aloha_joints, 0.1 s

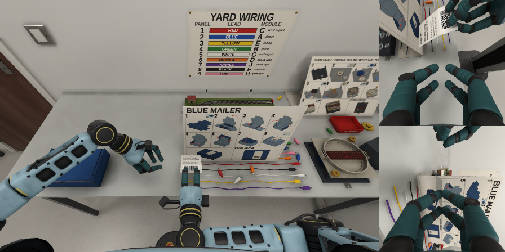R joints 16 20 -93 112 125 94 -90, 342 -1 945, 94 0 -34, 34 0 94, 0, tips 19 -4 130, 19 6 131, -19 6 130, -19 -5 130. L joints 17 51 -39 113 79 -71 31, 378 127 933, -5 -57 -82, -100 9 0, 11, tips 18 14 131, 19 -13 131, -19 -14 131, -19 14 131. Torso joints 811. Base. Head 1 53. Camera 127 2 1503, 60 1 -80, 2 -100 0
[0.299, 0.896, -0.679, 1.971, 1.381, -1.234, 0.548, 0.10, 0.018, 0.014, 0.131, 0.019, -0.013, 0.131, -0.019, -0.014, 0.131, -0.019, 0.014, 0.131, 0.285, 0.356, -1.628, 1.959, 2.182, 1.633, -1.570, 0.00, 0.019, -0.004, 0.130, 0.019, 0.006, 0.131, -0.019, 0.006, 0.130, -0.019, -0.005, 0.130, 0.811, 0.000, 0.000, 0.000, 0.015, 0.930]

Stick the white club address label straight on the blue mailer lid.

[0.299, 0.896, -0.679, 1.970, 1.382, -1.234, 0.548, 0.10, 0.018, 0.014, 0.131, 0.019, -0.014, 0.131, -0.019, -0.014, 0.131, -0.019, 0.014, 0.131, 0.285, 0.356, -1.627, 1.959, 2.183, 1.633, -1.570, 0.00, 0.019, 0.009, 0.123, 0.019, -0.018, 0.117, -0.019, -0.015, 0.118, -0.019, 0.014, 0.118, 0.811, 0.001, 0.060, -0.001, 0.015, 0.929]
